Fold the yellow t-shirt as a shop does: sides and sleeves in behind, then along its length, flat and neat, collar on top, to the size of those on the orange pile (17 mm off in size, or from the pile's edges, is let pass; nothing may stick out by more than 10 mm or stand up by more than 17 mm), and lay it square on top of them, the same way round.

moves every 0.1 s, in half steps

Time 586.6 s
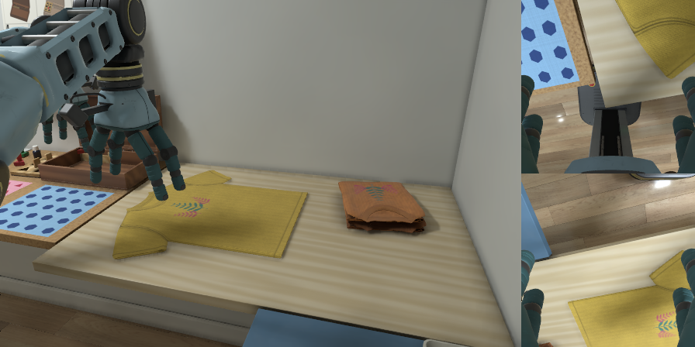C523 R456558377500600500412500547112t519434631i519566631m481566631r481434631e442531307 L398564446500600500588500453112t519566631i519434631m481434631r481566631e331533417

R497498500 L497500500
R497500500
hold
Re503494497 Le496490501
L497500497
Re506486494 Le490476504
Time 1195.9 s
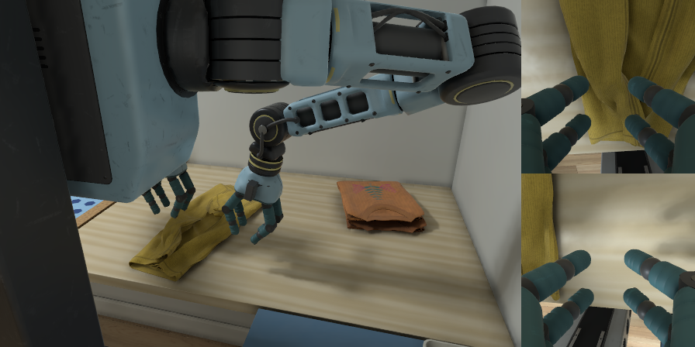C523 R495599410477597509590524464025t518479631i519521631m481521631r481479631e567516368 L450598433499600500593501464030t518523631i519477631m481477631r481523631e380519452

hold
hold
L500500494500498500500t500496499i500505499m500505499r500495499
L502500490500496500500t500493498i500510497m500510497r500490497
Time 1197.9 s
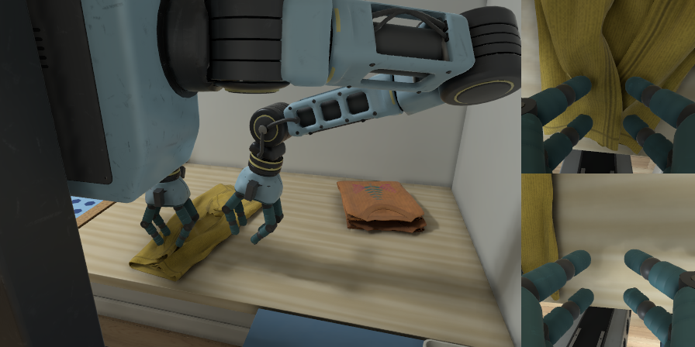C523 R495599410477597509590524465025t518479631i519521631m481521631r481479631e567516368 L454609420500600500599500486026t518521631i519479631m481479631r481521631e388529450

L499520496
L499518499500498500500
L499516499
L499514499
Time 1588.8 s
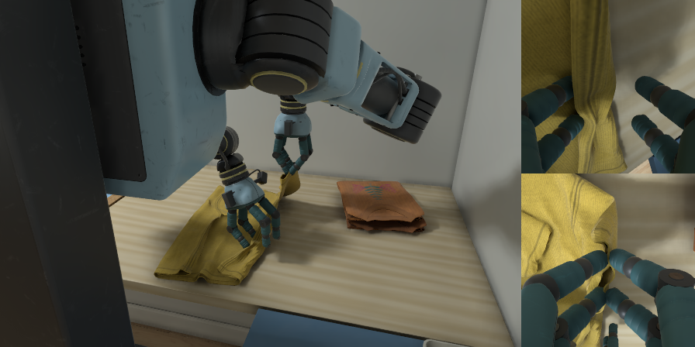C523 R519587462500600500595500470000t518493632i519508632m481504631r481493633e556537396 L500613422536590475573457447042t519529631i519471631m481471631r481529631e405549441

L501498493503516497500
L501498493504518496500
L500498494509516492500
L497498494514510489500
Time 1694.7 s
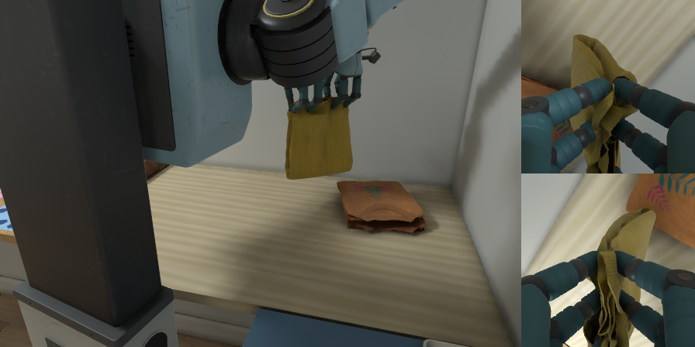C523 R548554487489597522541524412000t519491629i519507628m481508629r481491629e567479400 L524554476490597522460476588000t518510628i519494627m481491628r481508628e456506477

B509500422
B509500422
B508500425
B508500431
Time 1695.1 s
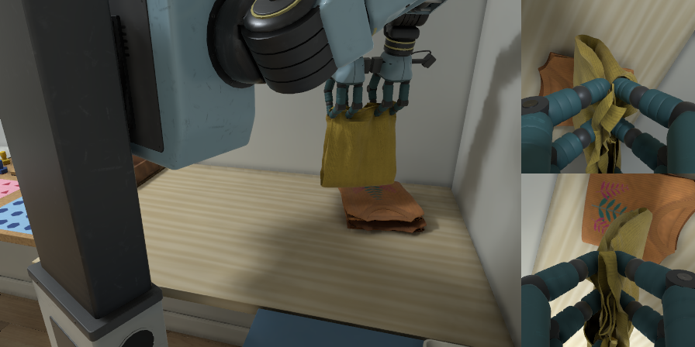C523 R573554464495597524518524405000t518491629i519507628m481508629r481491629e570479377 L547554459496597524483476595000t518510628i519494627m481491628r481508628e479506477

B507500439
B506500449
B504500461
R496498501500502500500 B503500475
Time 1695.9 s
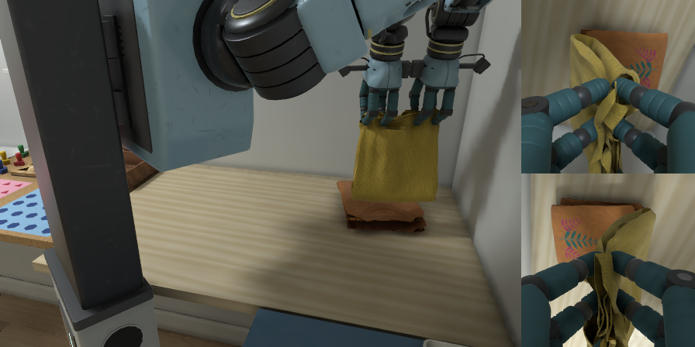C523 R586554445499597524500524403000t518491629i519507628m481508629r481491629e568479360 L560554444500597524499476597000t518510628i519494627m481491628r481508628e496506473

hold
hold
hold
hold
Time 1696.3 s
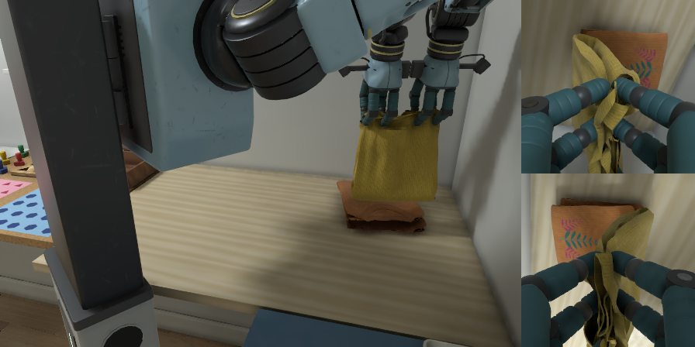C523 R587554444499597524500524403000t518491629i519507628m481508629r481491629e568479359 L560554444500597524499476597000t518510628i519494627m481491628r481508628e496506473

hold
hold
hold
hold
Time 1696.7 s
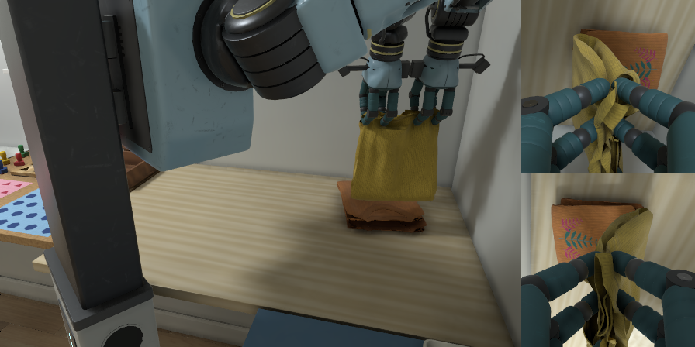C523 R587554445499597524500524403000t518491629i519507628m481508629r481491629e568479360 L560554444500597524499476597000t518510628i519494627m481491628r481508628e496506473

hold
hold
hold
hold
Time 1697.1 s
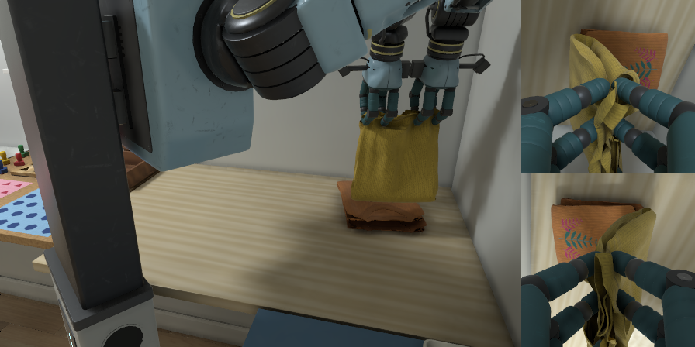C523 R587554445499597524500524403000t518491629i519507628m481508629r481491629e568479360 L560554444500597524499476597000t518510628i519494627m481491628r481508628e496506473

hold
hold
hold
hold
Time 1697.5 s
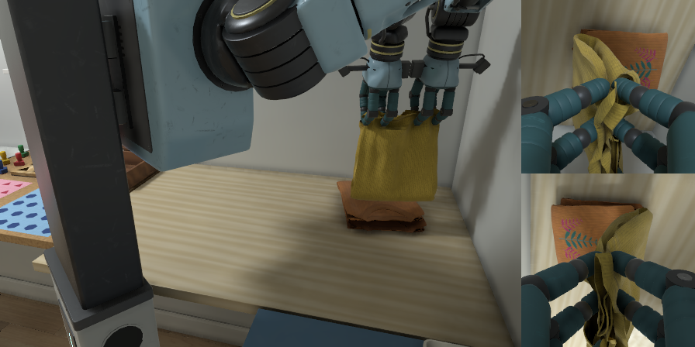C523 R587554445499597524500524403000t518491629i519507628m481508629r481491629e568479360 L560554444500597524499476597000t518510628i519494627m481491628r481508628e496506473

hold
hold
hold
R496498507 L496498507
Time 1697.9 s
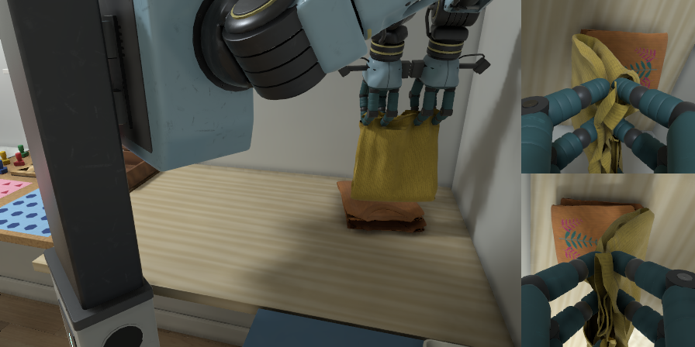C523 R587554445499597524500524403000t518491629i519507628m481508629r481491629e568479360 L560554444500597524499476597000t518510628i519494627m481491628r481508628e496506473

R497500514501498499500e506514511 L496498516503500500500
R497500523503498500500e507520516 L496498521503498500500
R497500525504498499500e508522514 L497498525504498501500
R497498528506500500500 L495500527
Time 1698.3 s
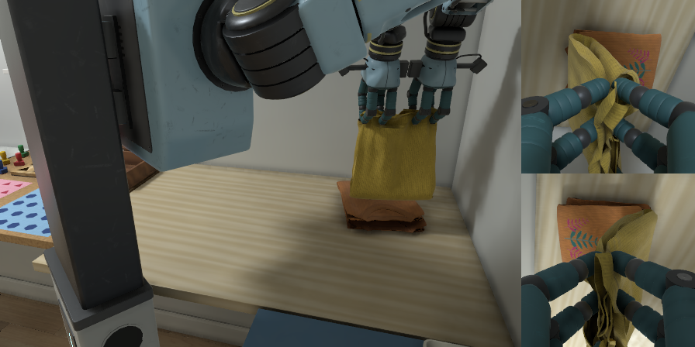C523 R587554448499597526502526403000t518491629i519507628m481508629r481491629e569481361 L560554448499597526498474597000t518510628i519494627m481491628r481508628e496506474

R498498530506500500500 L497500528506500500500
R497498534506498500500 L495500532506500500500
R498500538507498499500 L497500537507498499500
R497500542507498499500 L497500542507498499500
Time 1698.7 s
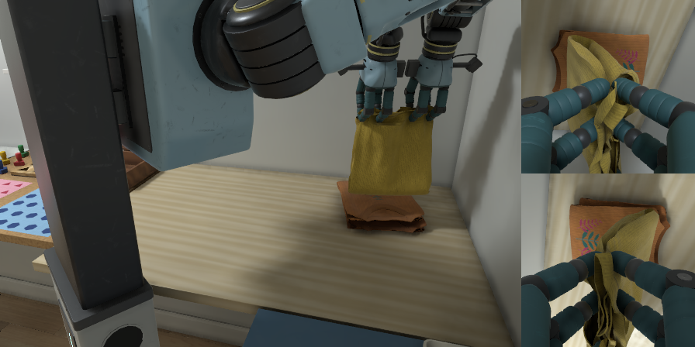C523 R587554453499596529502529404000t518491629i519507628m481508629r481491629e570483365 L560554453499596528498471596000t518510628i519494627m481491628r481508628e495506476

R497500548508498500500 L497500545507498499500t500476486
R497500551508498500500 L498500549508498500500
R497502554508498500500 L497500554510498502500
R497500557510498499500 L498500555510498502500
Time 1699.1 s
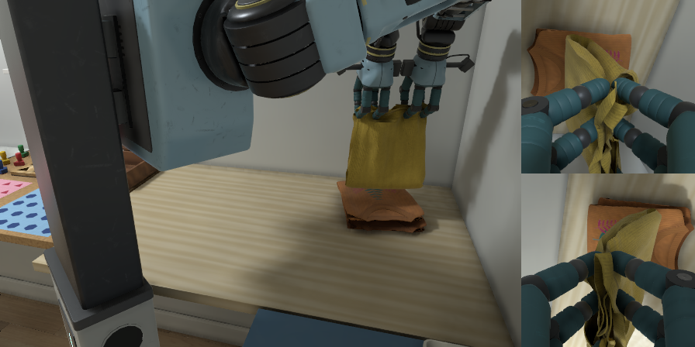C523 R587555463498594533504533406000t518491629i519507628m481508629r481491629e569486371 L560555462498594534497466594000t518510628i519494627m481491628r481508628e493505479

R498502558511498500500 L497500557511498500500
R498500561511498500500 L497502557511496500500
R498502561511498500500 L497504557511496500500
R497502559511498500500 L497504557511496500500
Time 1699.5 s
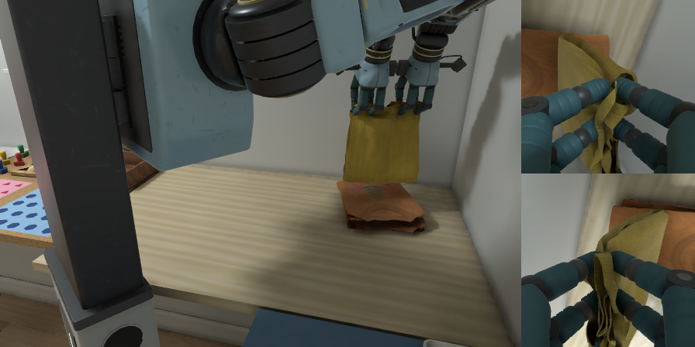C523 R587555474497592539505539408000t518491629i519507628m481508629r481491629e568490379 L561555472497592539495461592000t518510628i519494627m481491628r481508628e492505481

R497502557513496499500 L497502557511498500500
R497502554511496500500 L497502554510498502500
R497504551511498500500 L497502548508498500500r500465474
R498504547510498499500 L498502544508498500500
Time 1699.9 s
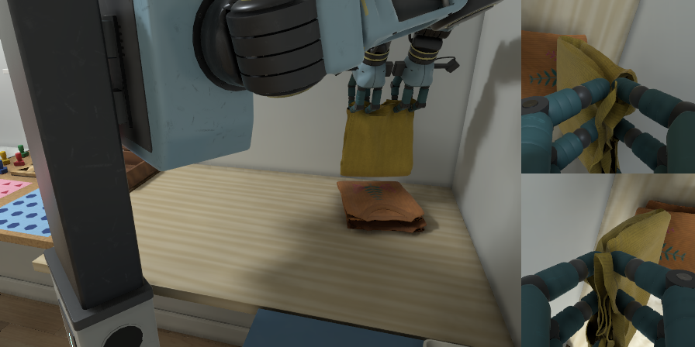C523 R588556483496590544506545411000t518491629i519507628m481508629r481491629e566495386 L561556482496590544494455589000t518510628i519494626m481491628r481508628e491505483

R498502544510498499500 L498504541508496500500
R498502538508498500500 L497502537508498500500
R497502534508498500500 L497502531508498500500
R495502530 L497502528
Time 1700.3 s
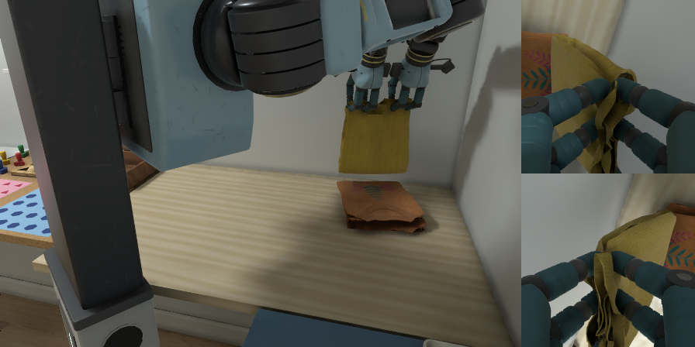C523 R588556490495587549508549413000t518491629i519507628m481508629r481491629e563499392 L561556488496587549492451587000t518510628i519494626m481491628r481508629e490505484

R495500527506498500500 L497502525506498500500
R497500523506498500500 L497502523506498500500
R497500520 L497500520r500465473
R496500513 L496500513
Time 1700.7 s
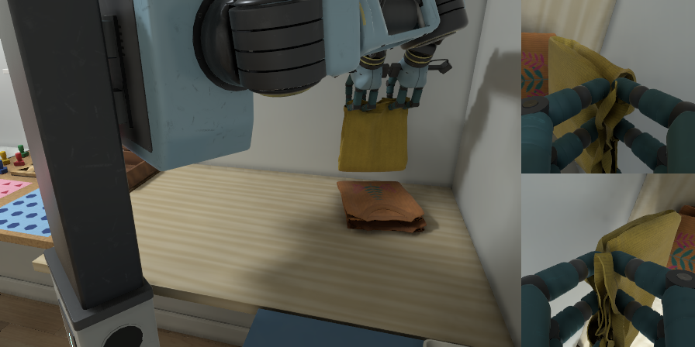C523 R588557494494586551509551414000t518491629i519507628m481508629r481491629e560502396 L561557492495586551491449586000t518510628i519494626m481491628r481508629e490505484

hold
R496498501501500499500
hold
hold
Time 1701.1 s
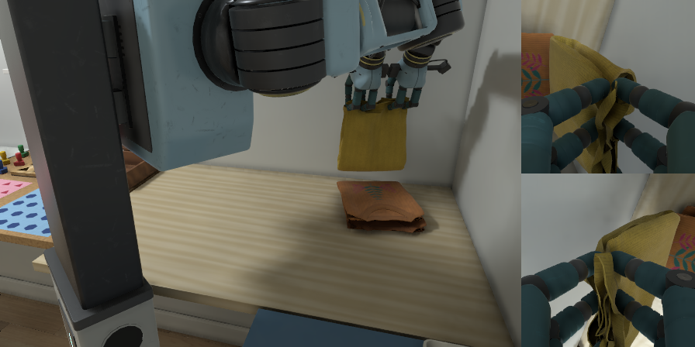C523 R588557495495586551509551415000t518491629i519507628m481508629r481491629e560502397 L561557492495586551491449585000t518510628i519494626m481491628r481508629e490505485

hold
hold
hold
L494498500
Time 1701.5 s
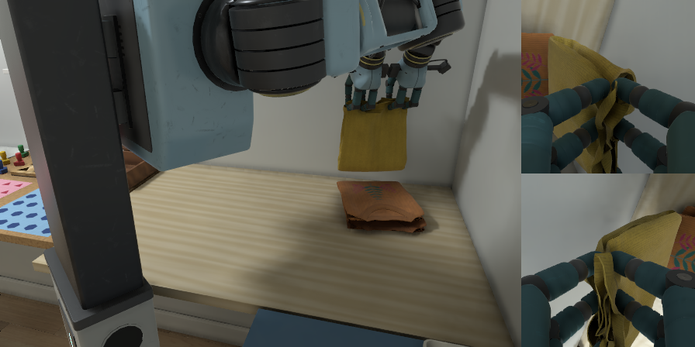C523 R588557495495586551509551415000t518491629i519507628m481508629r481491629e560502397 L561557492495586551491449585000t518510628i519494626m481491628r481508629e490505485

hold
hold
L496498501
hold
hold
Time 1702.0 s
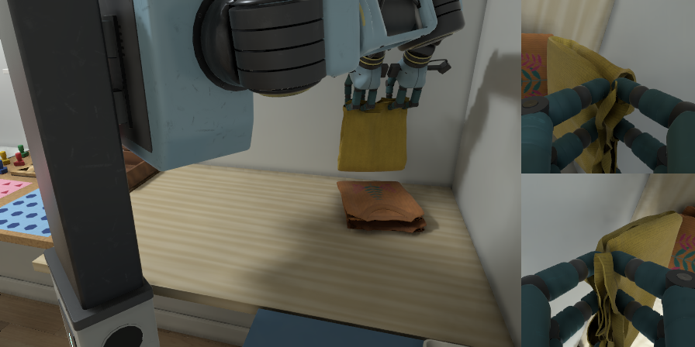C523 R588557495495586551509551415000t518491629i519507628m481508629r481491629e560502397 L561557492495586551491449585000t518510628i519494626m481491628r481508629e489505485

hold
hold
hold
hold
hold
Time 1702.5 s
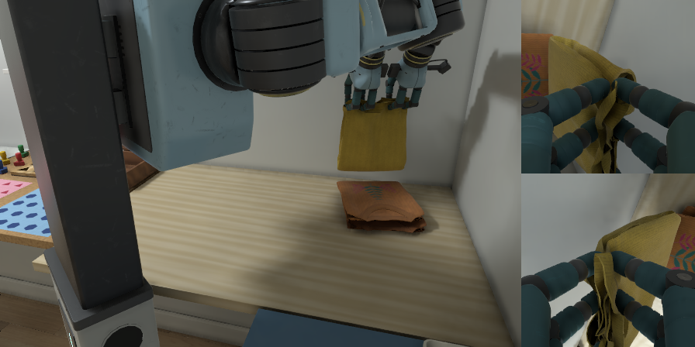C523 R588557495495586551509551415000t518491629i519507628m481508629r481491629e560502397 L561557493495586551491449585000t518510628i519494626m481491628r481508629e489505485

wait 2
R494502503501500501500 L496502504503500500500
R496504507503500500500 L494504508
R493506510504500501500 L494506511504500501500
R494506511504500499500 L493508513504500501500
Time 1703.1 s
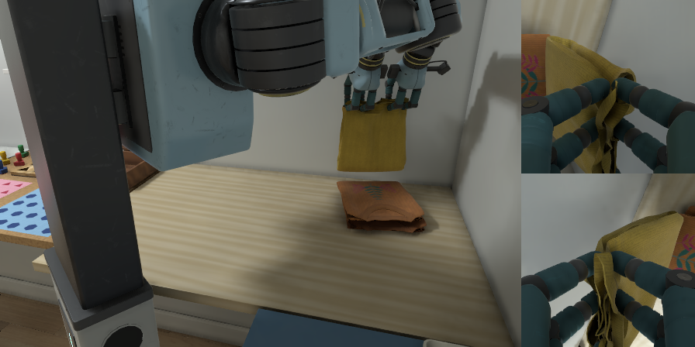C523 R588558496494585552509553415000t518491629i519507628m481508629r481491629e559503398 L561558494495585552491448585000t518510628i519494626m481491628r481508629e489505485

R493508510 L494508511
R494510508504500499500 L493510510503500500500
R494512506 L494512508
R494516506 L494516506
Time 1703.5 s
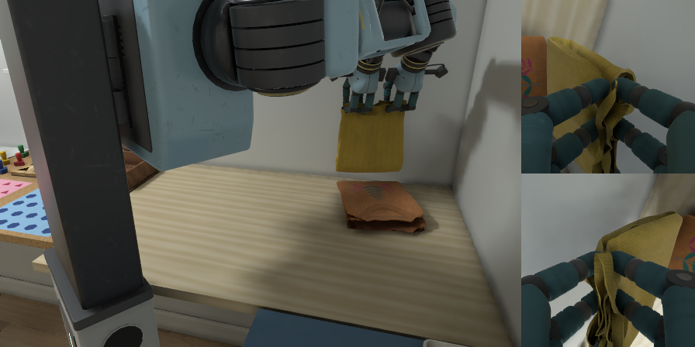C523 R587559498495584554509554416000t518491629i519507628m481508628r481491629e558505399 L560559496494584554492446584000t518510628i519494626m481491628r481508629e489506486

R494520503 L496520504
R494524503 L496524504
R496522501 L497524503501500499500
R496520499 L497520500
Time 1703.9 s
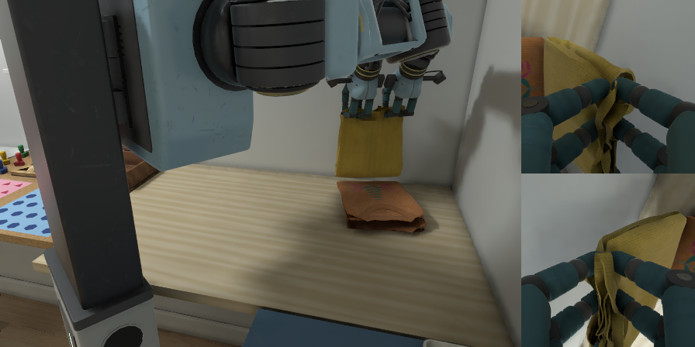C523 R587563499495584554509554417000t518491629i519507628m481508628r481491629e557508400 L560563496494584554492446584000t518510628i519494626m481491628r481508629e489508486

R496514493 L496516493
R497510486 L496510487
R496504476 L496506479
R496502467 L497502469
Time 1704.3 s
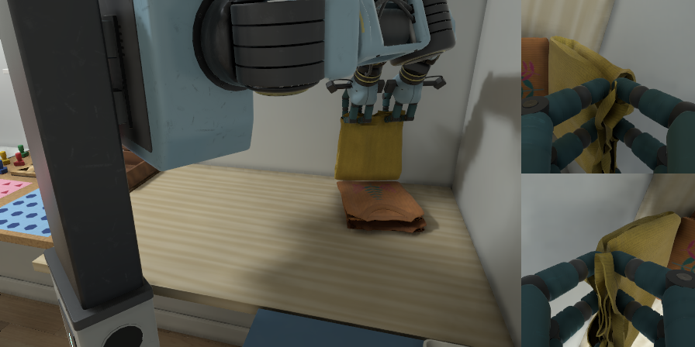C523 R587566497495584554509555417000t518491629i519507628m481508628r481491629e559508398 L560566494495584554491446583000t518510628i519494626m481491628r481508629e490509485

R498502458500502500500 L498502460
R498502452 L498502455
R496504450 L496504453500502500500
R496504453e524480459 L496504456
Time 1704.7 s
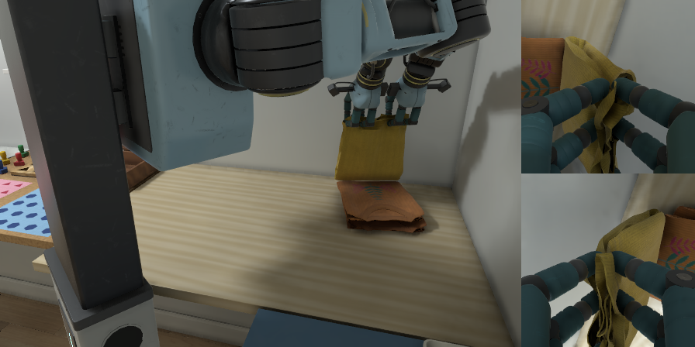C523 R587567490496584555508555417000t518491629i519507628m481508628r481491629e566504388 L560567487495584554492445583000t518510628i519494626m481491628r481508629e491510483

R496506456499500501500 L496506459
R498506460 L498508460499502501500
R498510460499502501500 L498510463
R498510463 L499512465497502500500
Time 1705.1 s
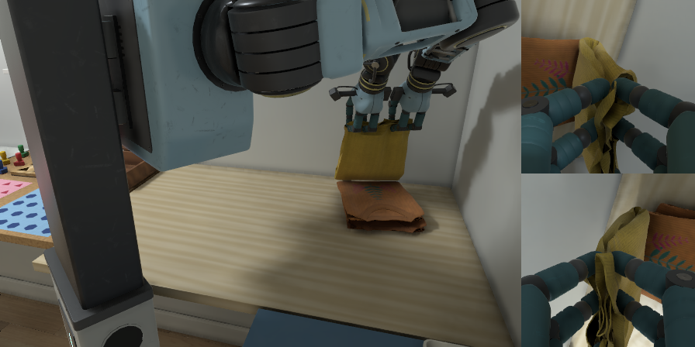C523 R587568483495584554507555417000t518491629i519507628m481508629r481491629e569501382 L560568480495584554493446584000t518510628i519494626m481491628r481508629e493511480

R498512463497502500500 L498512466
R496512465 L496512467
R496512467 L497512469497502500500
R496512470497500500500 L497512472
